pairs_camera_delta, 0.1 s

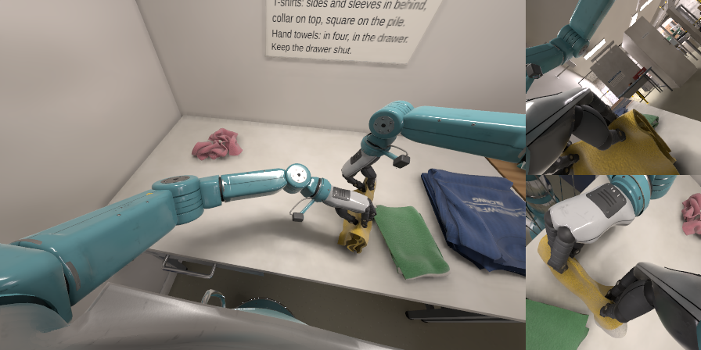R 309 38 538, 57 67 49, -76 18 63, 2, tips 15 30 126, 21 47 125, 4 46 124. L 271 128 475, 59 65 47, -74 20 65, 4, tips 14 -31 124, 21 -48 125, 3 -51 128. Base. Head 10 50. Camera 1396, 0 -64 -77

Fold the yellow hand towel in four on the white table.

R: position x=-13 y=+1 z=+9 rotation rx=+0.0 ry=+0.0 rz=-0.1 grip=-2 thumb thumb_x=+5 thumb_y=+45 thumb_z=-21 index index_x=-4 index_y=-24 index_z=-14 middle middle_x=+2 middle_y=-12 middle_z=-7 | L: position x=-13 y=+3 z=+10 rotation rx=-0.2 ry=+0.1 rz=+0.0 grip=-3 thumb thumb_x=+5 thumb_y=-38 thumb_z=-18 index index_x=-4 index_y=+25 index_z=-14 middle middle_x=+3 middle_y=+17 middle_z=-10 | base forward=+0 left=+0 turn_left=+0.0
